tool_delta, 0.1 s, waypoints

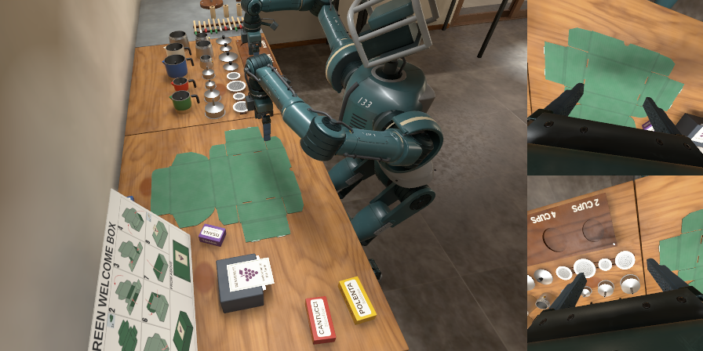R -56 687 1299, 0 100 0, 20 0 -98, 108. L -21 688 867, 2 100 2, 25 2 -97, 106. Base. Camera 1685, -2 73 68, 100 2 0

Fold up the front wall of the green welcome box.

R499500500500500500460 L490498530508508476460 B500500500
